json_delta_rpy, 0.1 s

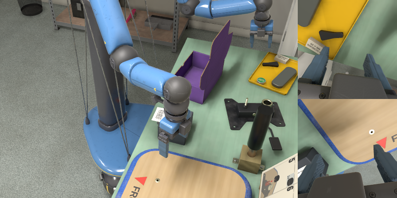R 565 -386 192, 0 0 -100, 0 -100 0, 94. L 505 388 132, 9 18 -98, -91 -37 -16, 66. Base. Camera 957 -997 1049, -46 57 -68, 78 63 0

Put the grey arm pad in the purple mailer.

{"left": {"position": {"x": 23.7, "y": 0.2, "z": -7.9}, "rotation": {"roll": 1.5, "pitch": 0.7, "yaw": -4.1}}}
